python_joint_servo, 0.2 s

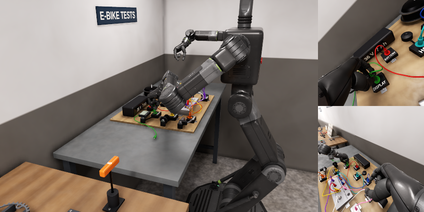R joints 86 78 -86 79 136 -73 -25, 429 -400 1114, -29 50 -82, 86 50 0, 12, tips 15 28 124, 15 66 125, 6 43 74, -10 40 66, -21 39 59. L joints 48 21 -73 102 17 -83 70, 459 23 889, 0 0 -100, -100 4 0, 0, tips 16 -44 122, 26 -59 127, 5 -44 120, -10 -40 60, -21 -40 54. Torso joints 388. Base. Camera -79 1299 1421, 35 -87 -35, -93 -37 -2
right.servo_j([1.504, 1.364, -1.497, 1.370, 2.373, -1.273, -0.442])
right.gripper.move(0.012)
right.move_thumb(0.015, 0.028, 0.124)
right.move_index(0.015, 0.066, 0.125)
right.move_middle(0.006, 0.043, 0.074)
right.move_ring(-0.010, 0.040, 0.066)
right.move_little(-0.021, 0.039, 0.059)
left.servo_j([0.834, 0.375, -1.270, 1.772, 0.296, -1.449, 1.219])
left.gripper.move(0.000)
left.move_thumb(0.016, -0.044, 0.122)
left.move_index(0.026, -0.059, 0.127)
left.move_middle(0.005, -0.044, 0.120)
left.move_ring(-0.010, -0.040, 0.060)
left.move_little(-0.021, -0.040, 0.054)
torso.move(0.388)
base.move(0.000, 0.000, 0.000)

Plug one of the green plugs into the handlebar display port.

right.servo_j([1.504, 1.363, -1.497, 1.370, 2.373, -1.274, -0.442])
right.move_thumb(0.015, 0.027, 0.124)
right.move_index(0.015, 0.067, 0.125)
right.move_little(-0.021, 0.040, 0.059)
left.servo_j([0.833, 0.375, -1.271, 1.772, 0.298, -1.450, 1.218])
left.move_thumb(0.020, -0.072, 0.106)
left.move_index(0.019, -0.036, 0.117)
left.move_middle(0.005, -0.037, 0.116)
left.move_ring(-0.010, -0.041, 0.057)
left.move_little(-0.021, -0.040, 0.053)
